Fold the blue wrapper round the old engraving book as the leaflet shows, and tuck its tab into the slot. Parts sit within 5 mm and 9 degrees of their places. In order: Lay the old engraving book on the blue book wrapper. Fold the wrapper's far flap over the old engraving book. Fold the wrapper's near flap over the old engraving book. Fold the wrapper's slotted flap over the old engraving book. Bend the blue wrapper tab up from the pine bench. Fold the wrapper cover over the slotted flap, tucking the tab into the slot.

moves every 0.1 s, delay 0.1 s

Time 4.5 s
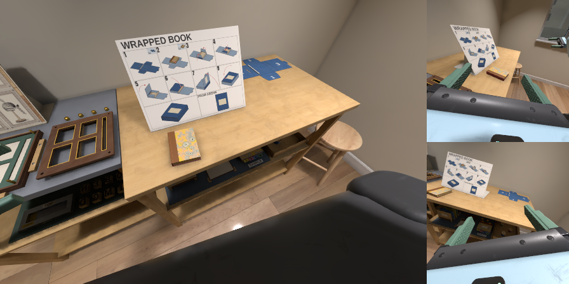C552 R618548293448518584573457554110e615598209 L412553276572507569568510428110e388604186

hold
R500497500 L500497500e498496498
R500491500e501491498 L500490500e496487494
R500483499e501483497 L500483499e494478493
R500477499501500500500e503479498 L500477499501500500500e493473493
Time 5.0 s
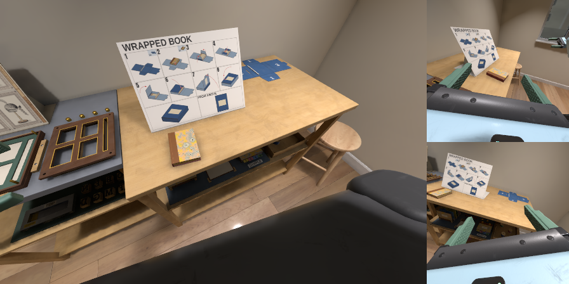C552 R618548293448517584573457554110e616598209 L412553276572507569568510428110e387603185

R500475500e505478499 L500474500e492472496
R500477500e504479500 L500476500e494474497
R500480500e502480500 L500480500e497477497
R500481500e502481500 L500481500e498477496
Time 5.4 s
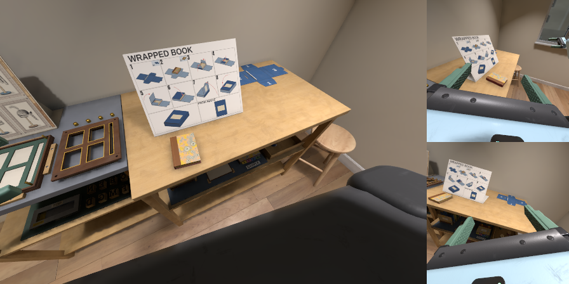C552 R617546296448517584573457554110e616598211 L412551278572506569568511428110e383602186

R500481500e501481500 L500482500e498477495
R500486501e499483498 L499487501e501478494
R500494501499500500500e497488497 L499495501499500500500e502485493
hold
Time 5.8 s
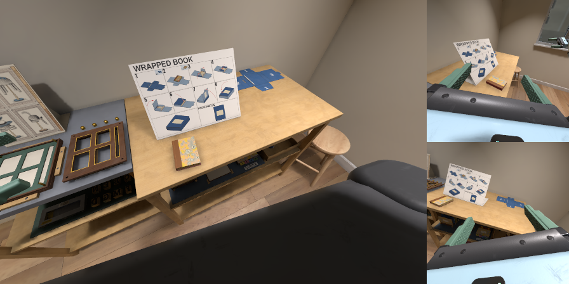C552 R616549299448517584573457554110e616600214 L411553282572506569568511428110e381601187

L500502500
L500500500
R500499500
hold
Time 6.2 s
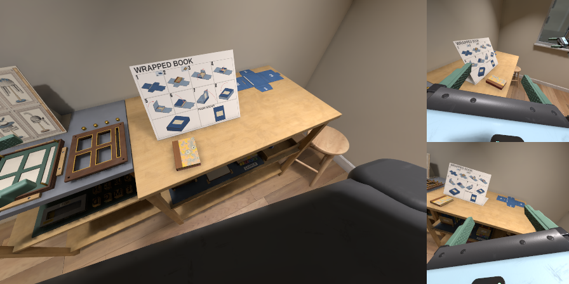C552 R616550299448518584573458554110e615599214 L410555282572507569568510428110e382601186

L501498500
L502497501501500499500
L503494503502501497500
L505491506503501494500e499501505
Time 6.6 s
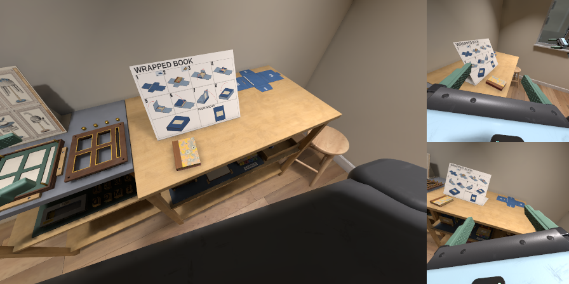C552 R616550299448517584573457554110e615599214 L411554282572506569568510428110e382601187

L508488508504502492500e499501506
L509484508505502490500e501503509
L510481510506502488500e502504511
L510478511506503486500e502504514
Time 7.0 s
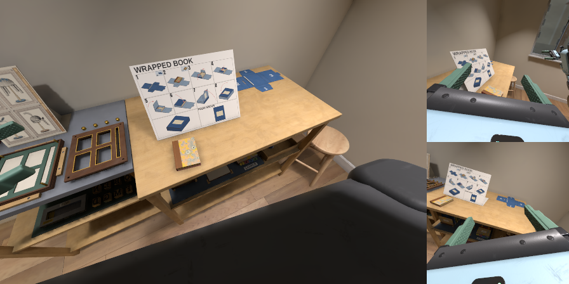C552 R616549299448517584573457554110e615599214 L415548286574491567567506426110e382601190

L510476513506503484500e502504516
L510475515505503482500e502504517
L509474516504503480500e503504519
L508474518503503479500e504504521
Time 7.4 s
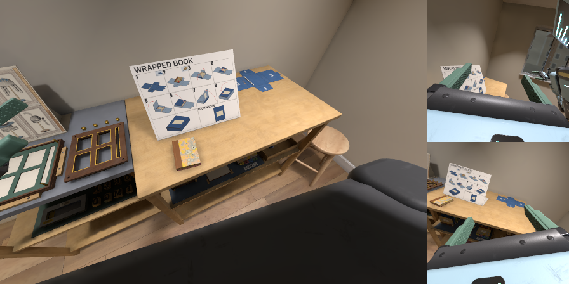C552 R616549299448517584573457554110e615599214 L419537292572467561563495423110e382603197

L507476521502502478500e504503522
L507478524500502477500e503502524
L508481526497502476500e503501525
L509485530494502477500e504500526
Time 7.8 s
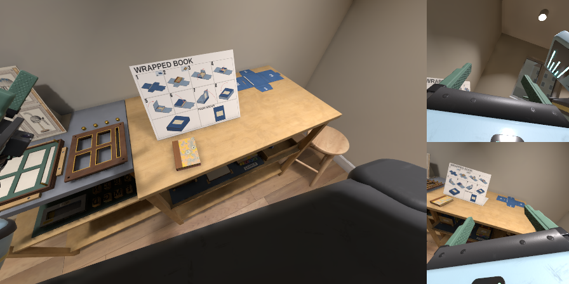C552 R616549299448517584573457554110e615599214 L422526302558443558555475420110e384604207

L511491534491502478500e505498528
L514498537488503479500e504497528
L519506539485503481500
L525513541482502484500
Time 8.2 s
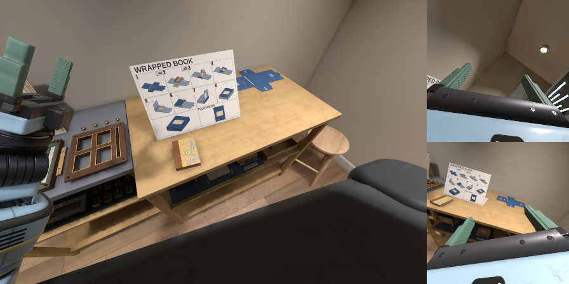C552 R616549299448517584573457554110e615599214 L427523315542435564540450423110e386603220

L531520540479502487500e504490529
L536528539476502490500
L542537536474502494500
L544544530474501498500e505487528
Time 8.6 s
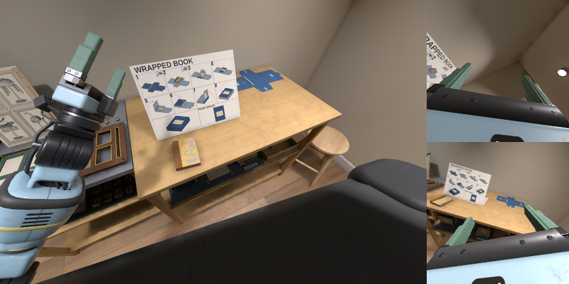C552 R616549299448517584573457554110e615599214 L442533335533454583523419446110e388599233

L546551523472501502500e506487527
L546556515472501506500e504484527
L542558508473501510500
L536560501474500514500
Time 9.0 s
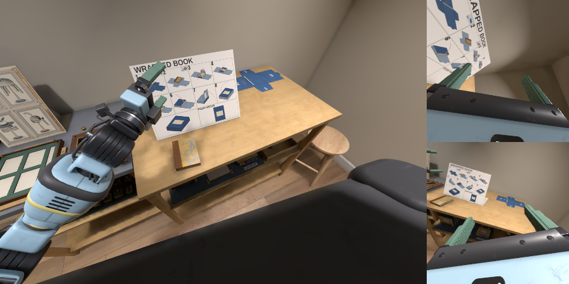C552 R616549299448517584573457554110e615599214 L463556344535493593526405483110e391593245

L530558494476500517500e505480523
L524555489478500520500e505478523
L516550486481500523500e506479522
L509545484484500525500e507480520
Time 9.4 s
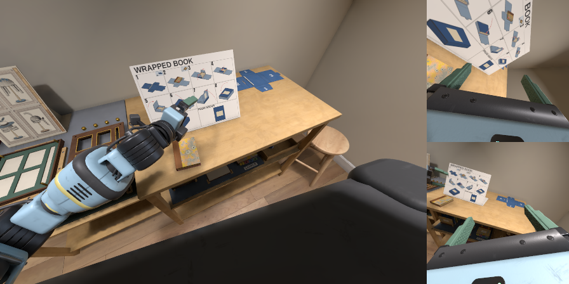C552 R616549299448517584573457554110e615599214 L476582341531535589552416515110e394586255

L503537483488501526500e508481519
L498530483490501526500e508482518
L495525484491501526500e508483516
L492519487493502525500e509482514
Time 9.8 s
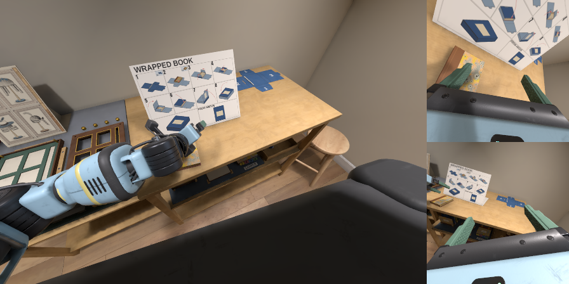C552 R616549299448517584573457554110e615599214 L477598334513558580580447526110e397577264

L490514489495502523500e508484512
L488510490496501521500e507486511
L489507491497501519500e507488510
L490504493497500516500e506489508
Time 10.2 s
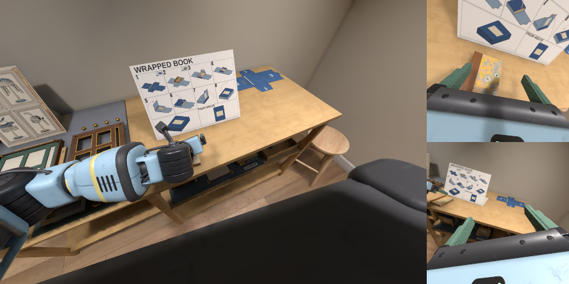C552 R616549299448517584573457554110e615599214 L473604329495565576593476527110e400571269

L491502494498500513500e505491506
L493501496498500510500
L495501497499500507500
L497500499500500504500
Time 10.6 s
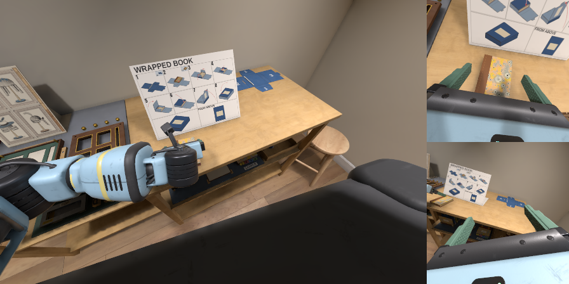C552 R616549299448517584573457554110e615599214 L469605326482565574596497526110e403567272

hold
hold
L501513503
L502526505
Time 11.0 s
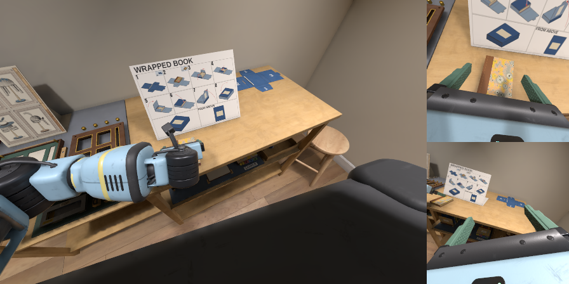C552 R616549299448517584573457554110e615599214 L468606326480564574596500526110e403566272

L502528505
L501524505
L499521505
L498518505
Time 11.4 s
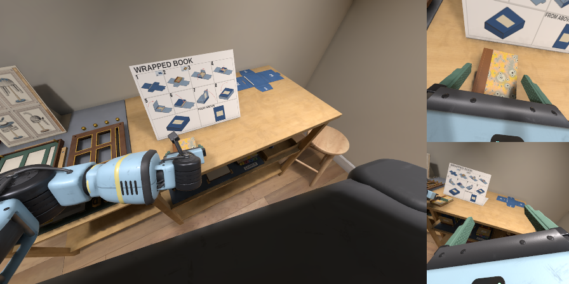C552 R616549299448517584573457554110e615599214 L469618329480564574596500527110e405571271

L499511503
hold
hold
L500500500500500500460
L500500500500500500460
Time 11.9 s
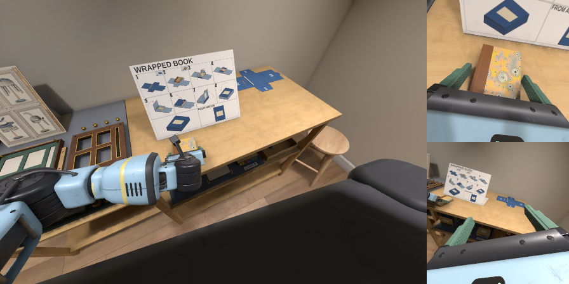C552 R616549299448517584573457554110e615599214 L469621330480564574596500527110e406574270

L500500500500500500460
L500500500500500500460
L500500500500500500490
L500500500500500500490
L500500500500500500490
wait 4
L500487500
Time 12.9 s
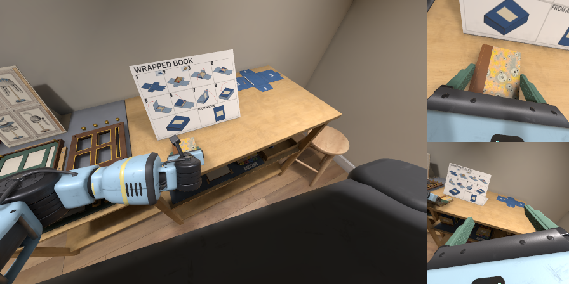C552 R616549299448517584573457554110e615599214 L469621330480564574596500527096e406574270

L498473498
L489468492500499500500
L478473484
L469483477500498500500
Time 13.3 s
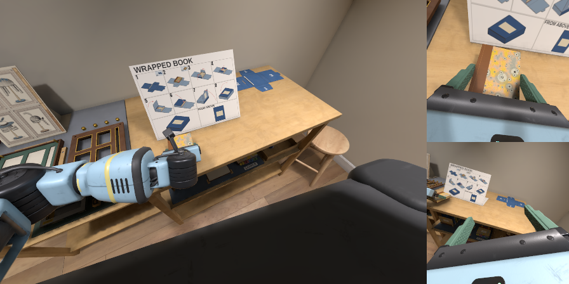C552 R616549299448517584573457554110e615599214 L465611327479564574596500527096e402569271

L464492473500497500500e467493481
L462497472500497500500e466494477
L461497472500497500500e466494474
L461498471500497500500e468494471
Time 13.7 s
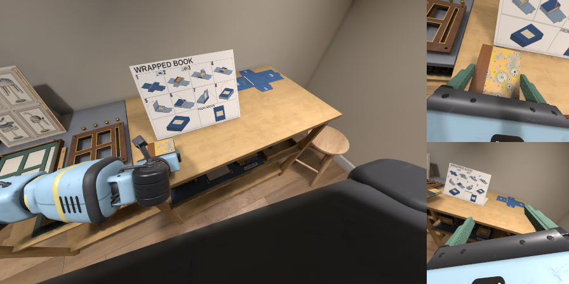C552 R616549299448517584573457554110e615599214 L449607315477564573595500531096e388566263

L463497472500497500500
L469498476500497500500
L477499482
L488499491
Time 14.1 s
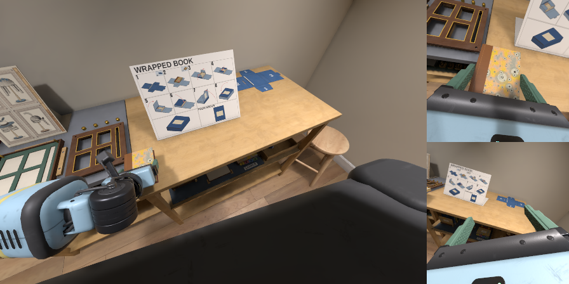C552 R616549299448517584573457554110e615599214 L435607305474564572594500534096e374563249

hold
L500499500
hold
hold
hold
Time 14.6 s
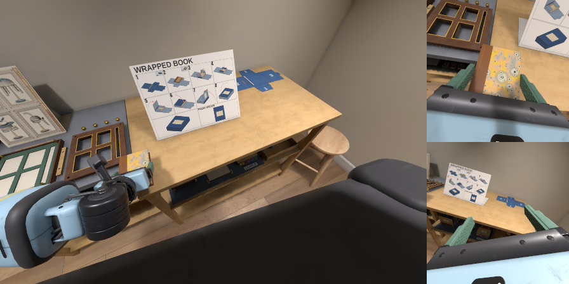C552 R616549299448517584573457554110e615599214 L432606303474565572594500535096e372563246

B500499500
B500497501
B501495501
B501493501
B502491502
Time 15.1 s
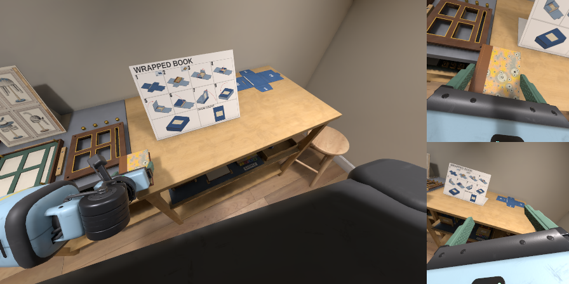C552 R616549299448517584573457554110e615599214 L432606303474564572594500535096e372563246

B502489502
B502487502
B502485503
B503483504
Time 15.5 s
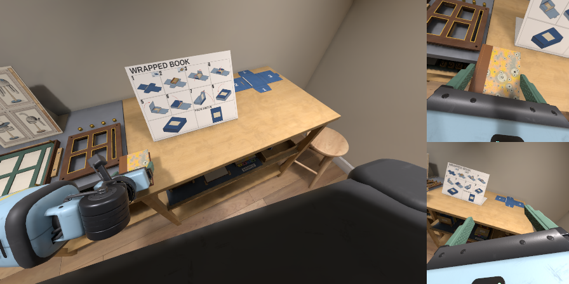C552 R616549299448517584573457554110e616599214 L432606303474564572594500534096e372563246

B503481504
B503480504
B503478504
B504476504
